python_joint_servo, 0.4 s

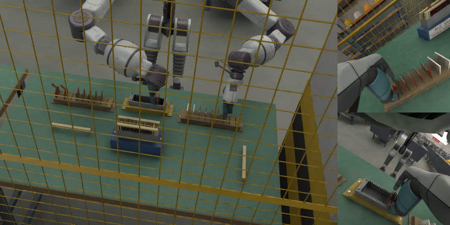R joints 97 19 -91 84 113 -100 -112, 598 23 96, -1 -2 -100, -100 2 1, 32, tips 21 22 153, 22 93 155, 9 56 80. L joints 34 61 -20 119 42 -69 37, 633 375 86, 0 0 -100, -100 1 0, 29, tips 21 -24 153, 22 -91 154, 9 -56 80. Torso joints 510. Base. Camera 2002 209 1420, -70 -5 -71, -14 99 6
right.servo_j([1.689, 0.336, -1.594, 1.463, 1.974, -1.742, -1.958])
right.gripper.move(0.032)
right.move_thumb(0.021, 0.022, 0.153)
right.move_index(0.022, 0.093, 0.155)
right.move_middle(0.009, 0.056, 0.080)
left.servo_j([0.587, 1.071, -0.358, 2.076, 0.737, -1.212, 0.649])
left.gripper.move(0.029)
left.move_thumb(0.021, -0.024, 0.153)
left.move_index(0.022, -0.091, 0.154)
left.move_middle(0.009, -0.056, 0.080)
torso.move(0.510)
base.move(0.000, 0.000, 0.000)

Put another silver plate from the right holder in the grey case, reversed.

right.servo_j([1.697, 0.433, -1.561, 1.521, 2.019, -1.641, -1.765])
right.gripper.move(0.042)
right.move_thumb(0.022, 0.015, 0.153)
right.move_index(0.022, 0.100, 0.155)
right.move_middle(0.009, 0.054, 0.090)
left.servo_j([0.662, 1.096, -0.337, 2.115, 0.809, -1.296, 0.652])
left.gripper.move(0.014)
left.move_thumb(0.022, -0.030, 0.152)
left.move_index(0.023, -0.086, 0.154)
torso.move(0.509)
